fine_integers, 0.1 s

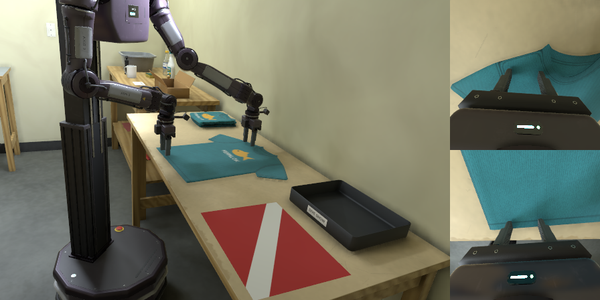R 232 60 823, 0 0 -100, 67 -74 0, 55. L 545 346 823, 0 0 -100, 68 -74 0, 55. Base. Camera 755 -1163 1346, -20 91 -36, 97 24 9
23157,6044,82305,29290,11346,1,5477,54486,34641,82292,29240,11407,-15,5520,0,0,0

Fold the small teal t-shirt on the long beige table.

23159,6004,82237,29289,11348,-7,5477,54519,34610,82232,29244,11398,-10,5521,6,4,-5
